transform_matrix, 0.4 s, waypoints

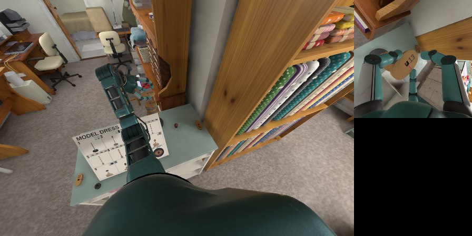R 656 -101 1104, 2 -74 -67, -87 -35 36, 50, tips 0 -35 152, 25 14 151, -31 18 153. Base. Head -24 52. Camera 98 -31 1543, 56 -25 -79, -41 -91 0
matrix: 0.501 -0.865 0.022 0.656 -0.572 -0.350 -0.742 -0.101 0.649 0.359 -0.670 1.104; gripper: 0.050; thumb: 0.000 -0.035 0.152; index: 0.025 0.014 0.151; middle: -0.031 0.018 0.153
base: 0.000 0.000 0.000
head: -0.421 0.910

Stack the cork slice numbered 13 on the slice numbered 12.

matrix: 0.504 -0.863 0.018 0.656 -0.592 -0.361 -0.721 -0.102 0.629 0.353 -0.693 1.070; gripper: 0.035; thumb: 0.000 -0.032 0.152; middle: -0.027 0.015 0.151
